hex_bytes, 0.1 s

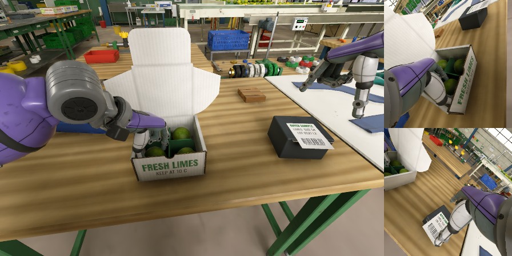R 287 170 320, 0 100 0, -39 0 92, 72, tips 15 -12 123, 15 106 124, 6 43 75, -10 41 66. L -94 307 292, -1 100 -3, -59 -3 -80, 30, tips 15 -17 124, 15 -78 125, 6 -45 63, -10 -42 56. Base. Head -8 38. Camera 364, 0 62 79, 100 0 0

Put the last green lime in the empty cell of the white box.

8008008008008008004148008008008008008008008008008008008008007FF808800800800D90800800800800800800800800800800800800800800800800800
